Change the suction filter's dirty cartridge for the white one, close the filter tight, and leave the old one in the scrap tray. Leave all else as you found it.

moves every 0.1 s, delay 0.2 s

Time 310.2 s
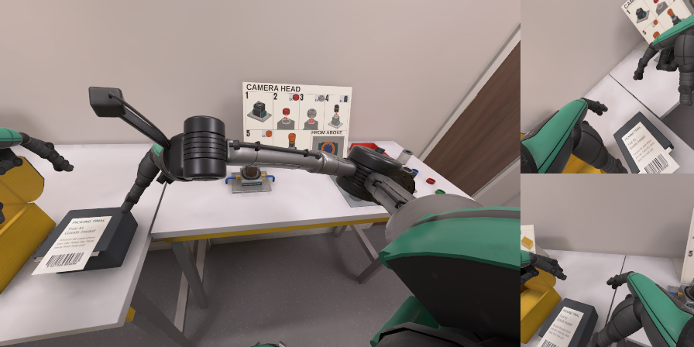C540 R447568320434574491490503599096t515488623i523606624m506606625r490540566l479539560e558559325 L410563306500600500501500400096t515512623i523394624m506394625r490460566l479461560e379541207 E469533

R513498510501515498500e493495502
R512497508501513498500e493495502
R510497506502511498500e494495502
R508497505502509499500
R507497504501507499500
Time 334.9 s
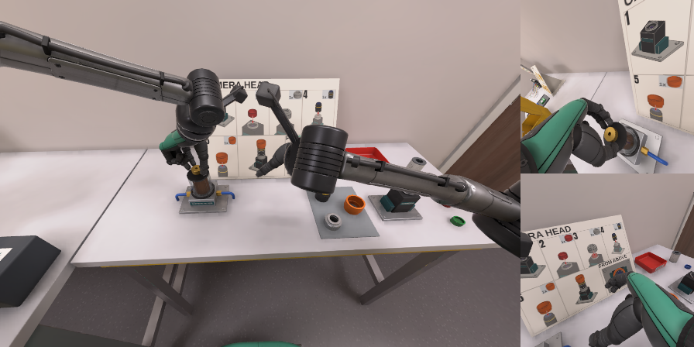C543 R509570335453577544569501573084t515497625i524596625m506596625r490540566l478539560e594557286 L459578339500600500570500429031t515476624i524431625m507430625r490460566l479461559e405501277 E498534

L499500499501555500500
L499500500500553499500
L499500501500548499500
L499500501501544499500
L499500501500542499500
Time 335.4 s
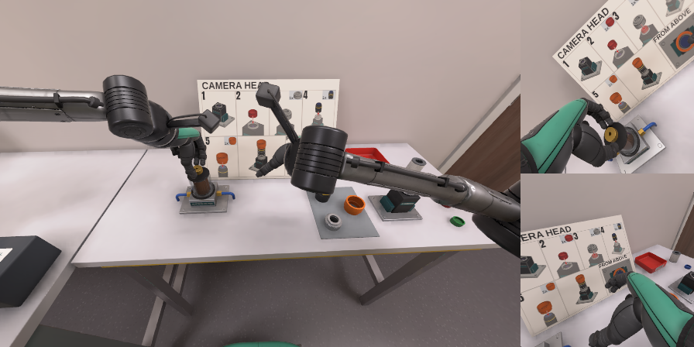C543 R509570335453577544569500573084t515497625i524596625m506596625r490540566l478539560e594558286 L459579339499600500477500403031t515476624i524431625m507430625r490460566l479461559e385515264 E498534

L499500501500541499500e492525500
Re500500500 L499500501500541499500e497531508
L498501501499545499500e503532515
L498501501499550499500
L500501500499554500500
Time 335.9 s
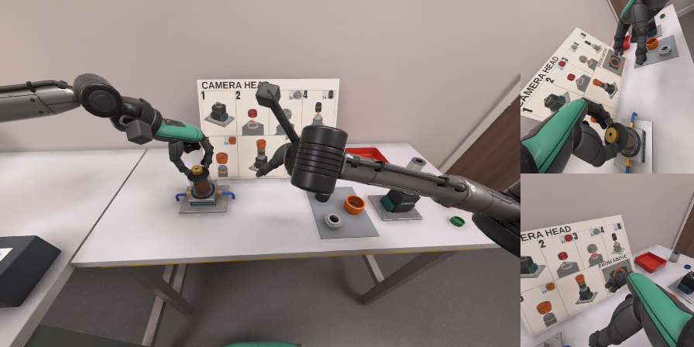C543 R509570335453577544569500572084t515497625i524596625m506596625r490540566l478539560e594557286 L459578339499600501415500447031t515476624i524431625m507430625r490460566l479461559e382528266 E498534

L501500500499556500500
L501500500499557500500
L501501500499557500500e542503538
L501501500499557500500e546495535
L501500499499557501500
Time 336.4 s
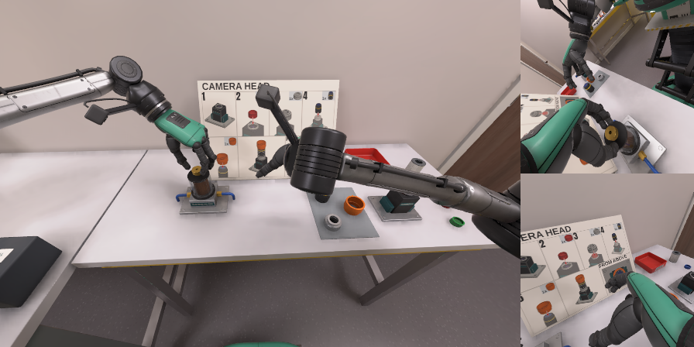C543 R509571335453577544569500572084t515497625i524596625m506596625r490540566l478539560e594558286 L458579339500600501410500543031t515476624i524431625m507430625r490460566l479461559e398534283 E498534

L501499499500556501500e545495525
L501500499500554502500e541487518
L501500500500543502500e532477509
L500499500500523502500
hold
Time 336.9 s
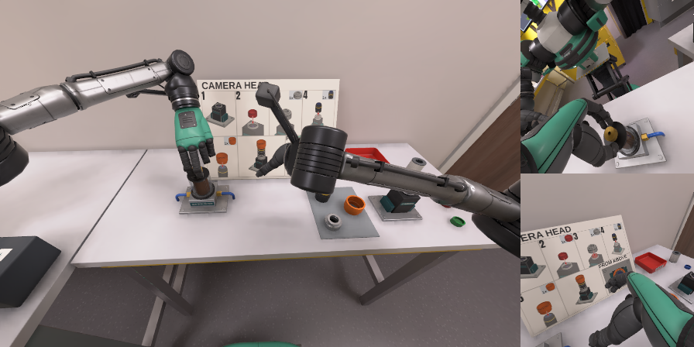C543 R509570335453577544569500572084t515497625i524596625m506596625r490540566l478539560e594558286 L459579339501600500488500599031t515476624i524431625m507430625r490460566l479461559e418528294 E498534

hold
hold
Lt500496501i500503501m500505500
hold
Lt500495500i500504500m500505500
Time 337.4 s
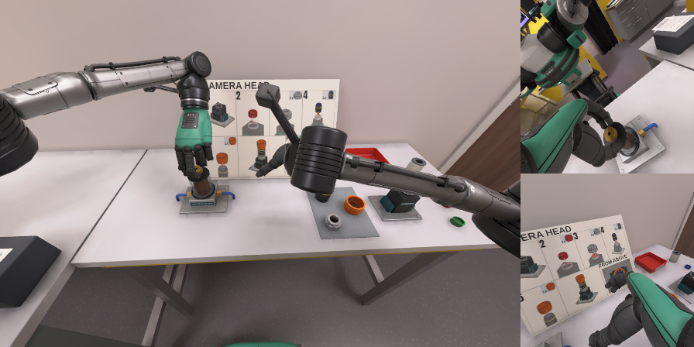C543 R509570335453577544569500573084t515497625i524596625m506596625r490540566l478539560e594558286 L458579339500600500500500600031t515476624i524431625m507430625r490460566l479461559e420526294 E498534

Lt500494500i500506500m500505500
Lt500494500i500506500m500501500
Lt500500499i500503500
Lt501493498i499503499m500505498
Lt502486495i499506497m499509496r500500497l500500497
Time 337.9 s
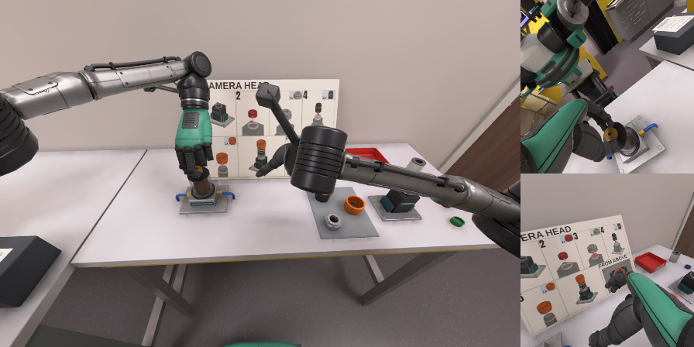C543 R509570335453577544569500573084t515497625i524596625m506596625r490540566l478539560e594558286 L458579339500600500500500600020t515471625i524437626m507435626r490460566l479461559e420526295 E498534

L500500500500489500500t502485495i499507497l501500497
L500500500500467500500t501485496m499509497r500500497e482499493
L499499499500451499500i498507498r500500497l501499498
L499499499500444499500t501485496i498508498l500500498e459500481
L500499500500443499500t502483495i498509498m500509497r500500497l500500498
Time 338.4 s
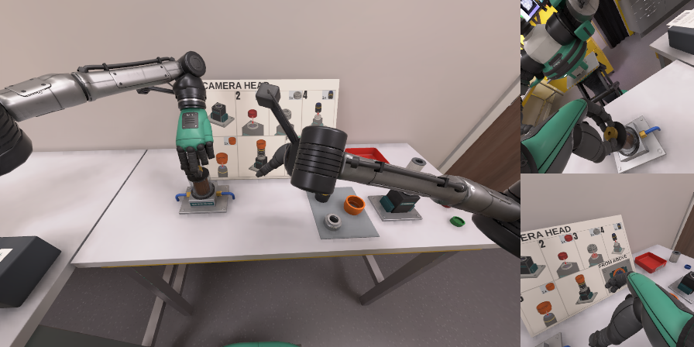C543 R509570335453577544569500573084t515497625i524596625m506596625r490540566l478539560e594558286 L458579339499600500469500595017t515469624i525437625m506437625r490460562l479461556e413526292 E498534

L500498500500443499500t502481493i498510497m500510496r500500497l500500498e456496470
L500498500500443499500t502480493i498511496l500499498
L500499500500442499500r500499498l500499498e461492462
L500498500501444499500
L500498500501447499500e476488466
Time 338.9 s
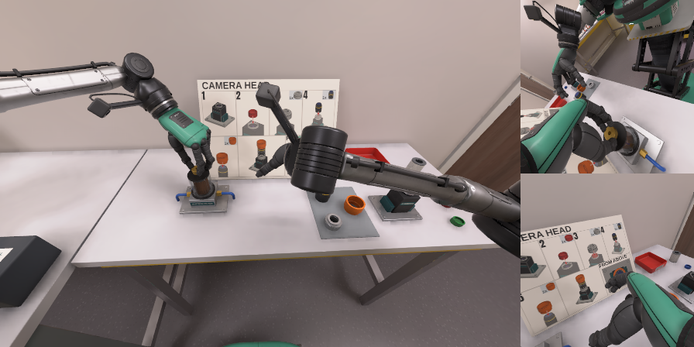C543 R509570335453577544569500573084t515497625i524596625m506596625r490540566l478539560e594558286 L458579339499600499401499511016t515468624i524437625m505437625r490460558l479459552e391524275 E498534

L501498501500451499500r499499499l500499499
L501498501500455499500
L501498501501459499500e499478486
L501498500500461500500t501480493r500499499e502481492
L501498500500460500500e502496500
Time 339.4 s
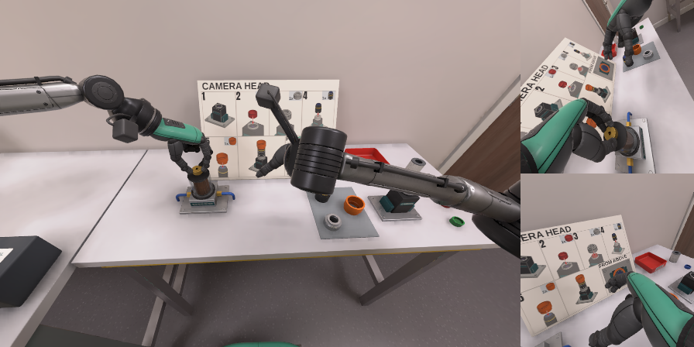C543 R509571335453577544569500573084t515497625i524596625m506596625r490540566l478539560e594558286 L458579339500600500423500436016t515469624i524437625m505438625r490458557l478458551e383516263 E498534

L501499501500459500500e502506507
L500499501500456500500e508507516
L500499501499450500500
L500499501499444500500
L500499501500442501500e539483535
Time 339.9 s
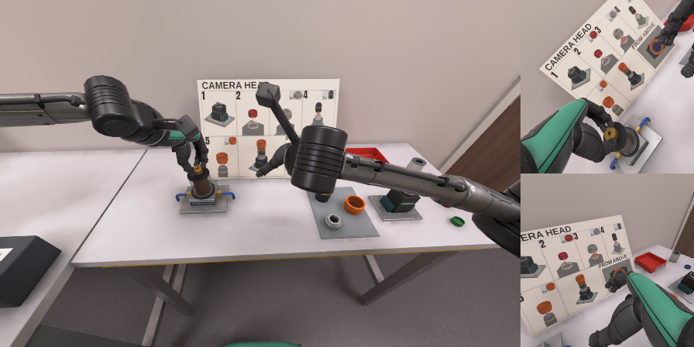C543 R509570335453577544569500573084t515497625i524596625m506596625r490540566l478539560e594558286 L459579339501600500498500400016t515469624i524438625m505438625r490458556l478458551e387516267 E498534

L500499501499442501500
L499499501499443501500e548486532
L499500501499443501500e548489528
L499499501499442501500
L499500500498442501500e542501521
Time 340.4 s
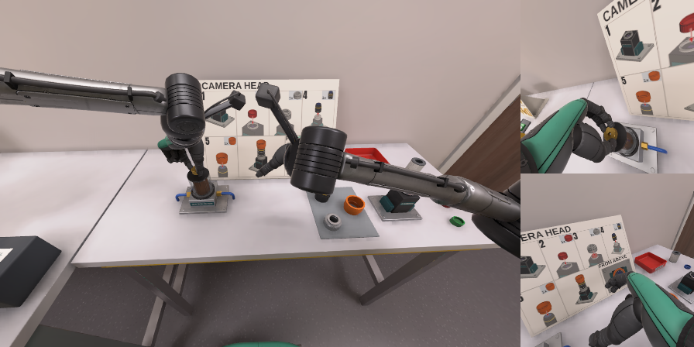C543 R509570335453577544569500572084t515497625i524596625m506596625r490540566l478539560e594558286 L459579339501600501579500439016t514469624i524438625m505438625r490458556l478458551e409509284 E498534

L499500500498442501500e540498515
L499500500498447500500e534498511
L499500499498458500500e524501508
L499500499499467500500e516500504
L500501498499470500500e519495502
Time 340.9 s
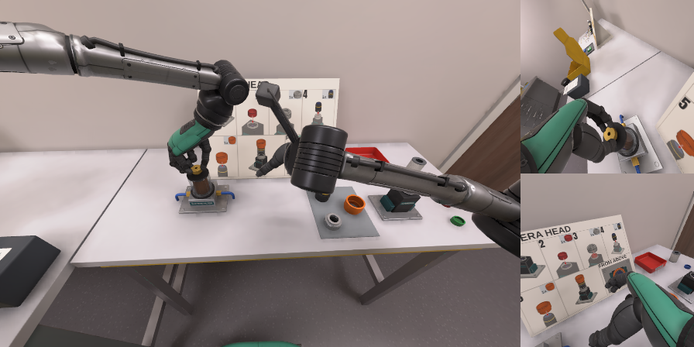C543 R509570335453577544569500572084t515497625i524596625m506596625r490540566l478539560e594557286 L458578339500600501594500534016t513469624i524439625m505437625r490458556l478458551e426508291 E498534

L500500499499477500500t505479493e522486497
L500499499499489499500
L500500499499497499500
Lt504482495i498508498m501508497
Lt503484495i498507498m501507497r500499499
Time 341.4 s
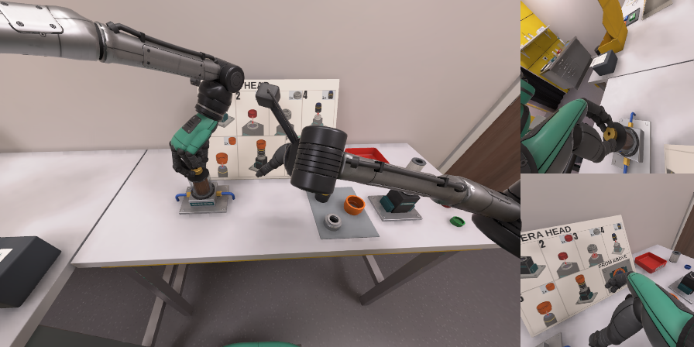C543 R509570335453577544569500572084t515497625i524596625m506596625r490540566l478539560e594558286 L458579339500600501575500566016t514469624i524438625m505438625r490458556l478458551e433505291 E498534

Lt502492498i499504499m500503499
L500499499t499500500i500501500m499500500r500501500
Lt500501500i500499500m499499500r500501500
Lt500501500m500498500
Lt500501500i500498500m500498500
Lt500502500i500497500m500497500
Lt500505500i500494500m500495500r500502502l500501503
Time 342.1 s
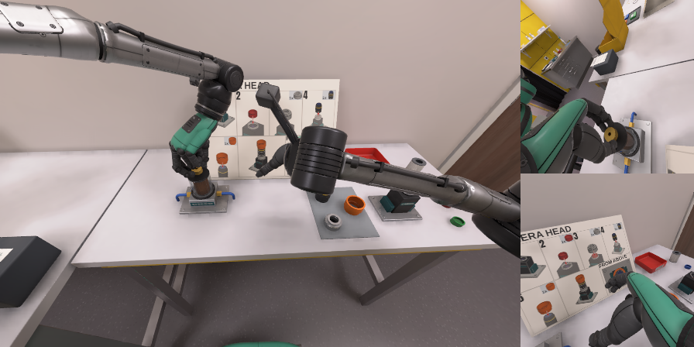C543 R509570335453577544569500572084t515497625i524596625m506596625r490540566l478539560e594558286 L458578339500600500575500566022t514472625i524436625m505435625r490458556l478458551e433505291 E498534

Lt501504500m501496500r500501506
Lr500501505l501502506
Li499499500l500501503
L500500500500512500500r500500502l500500503
L500500500500534500500r500500502l500500502
L500499499501551500500r500500502e484487490
